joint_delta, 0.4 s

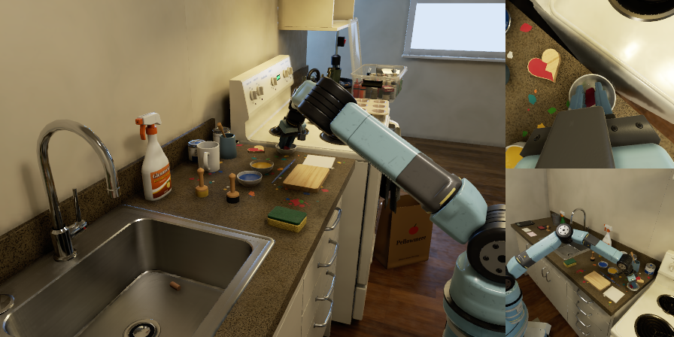R joints 143 -59 119 76 70 51 -40, 1042 97 944, 47 6 -88, 10 -99 -1, 21. Camera -332 780 1507, 85 -34 -40, -37 -93 -1

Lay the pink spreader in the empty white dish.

R501497503501504496497479
